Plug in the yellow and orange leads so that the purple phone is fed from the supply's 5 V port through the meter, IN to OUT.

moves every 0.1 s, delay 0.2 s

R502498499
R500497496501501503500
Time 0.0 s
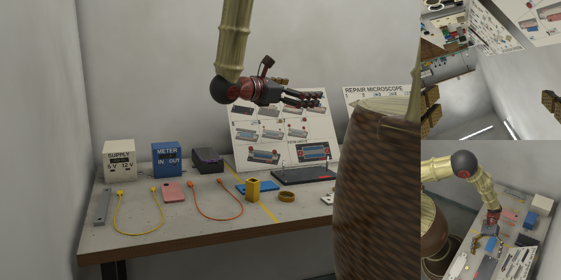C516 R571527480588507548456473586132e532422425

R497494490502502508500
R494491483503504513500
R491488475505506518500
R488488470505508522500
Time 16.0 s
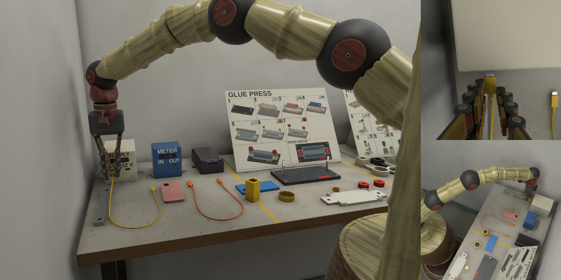C516 R427584458500600501597500526015e515482407

R500498502
R500499502
R500499502
R501498502
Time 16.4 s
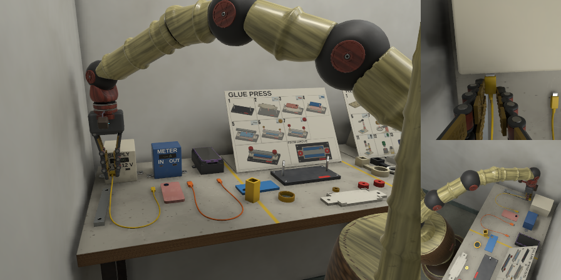C516 R427584459500600501597500526015e515482407

R501497502
R501497502
R500498503
R500498504
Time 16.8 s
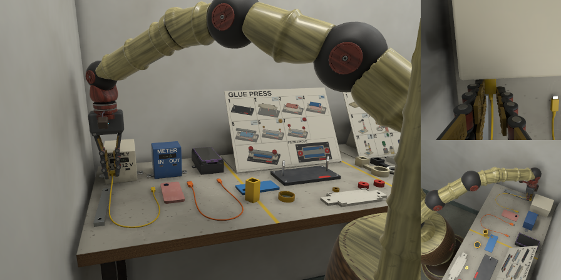C516 R427584460500600501597500526015e515483408

R500498504
R500497505
R500497506
R500497507
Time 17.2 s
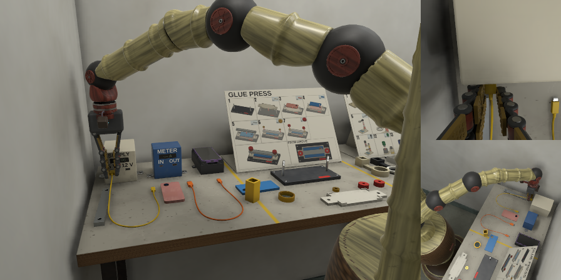C516 R426584461500600501597500526015e514485409

R500497508
R500497507502500501500
hold
R502497501
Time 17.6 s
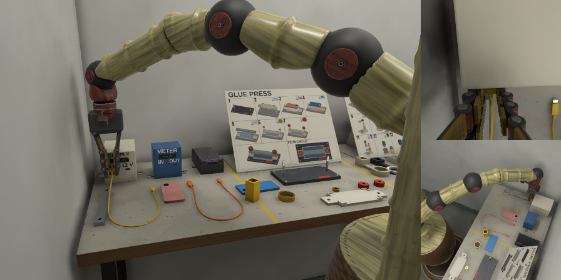C516 R426584462500600500597500526015e513487410

R502497500
R503497498
R503497497
hold
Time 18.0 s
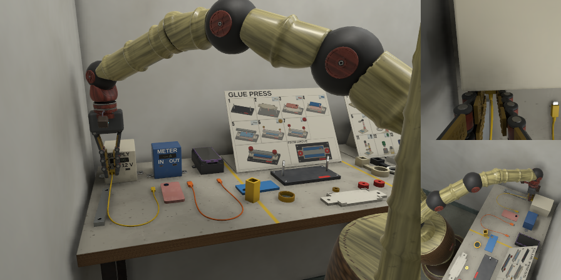C516 R426584462500600501597500526015e514486410

hold
R503497498500500500512
hold
hold
hold
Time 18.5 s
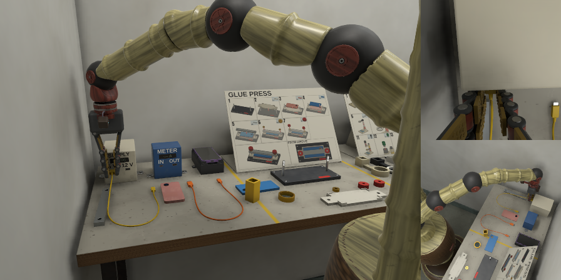C516 R426584462499600502596500526015e514485409

hold
hold
R502495497
R505486493
